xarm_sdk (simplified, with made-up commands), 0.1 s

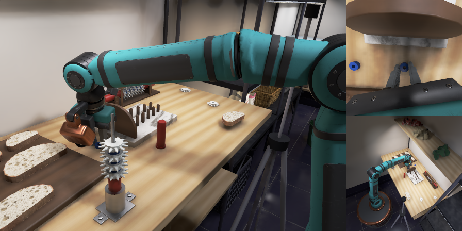R 735 7 15, 2 -17 -99, -99 -14 0, 23. Base. Camera 287 556 430, 34 -84 -42, -92 -40 6
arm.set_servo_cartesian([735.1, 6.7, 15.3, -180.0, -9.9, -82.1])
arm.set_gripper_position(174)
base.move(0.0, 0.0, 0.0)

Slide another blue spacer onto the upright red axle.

arm.set_servo_cartesian([733.0, 8.9, 36.8, -179.9, -9.9, -82.1])
arm.set_gripper_position(3)
base.move(-0.2, 0.2, 0.0)
